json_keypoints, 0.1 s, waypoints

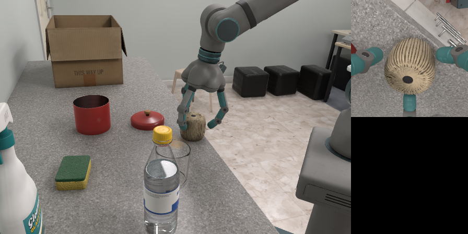R 466 196 61, 14 6 -99, -79 61 -7, 85, tips 0 -52 179, 45 26 179, -45 26 179. Camera 152 920 448, 41 -80 -44, -88 -47 4
{"arm": {"points": [448.9, 188.5, 179.1, 506.9, 163.6, 64.4, 424.3, 227.6, 56.6], "thumb": [0.0, -52.2, 179.2], "index": [45.4, 26.0, 179.0], "middle": [-45.0, 26.3, 178.9]}}

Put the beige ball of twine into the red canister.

{"arm": {"points": [450.6, 189.5, 179.5, 493.6, 174.0, 63.1, 437.6, 217.2, 58.2], "thumb": [0.0, -31.7, 179.1], "index": [28.1, 16.5, 178.9], "middle": [-29.3, 17.0, 178.7]}}
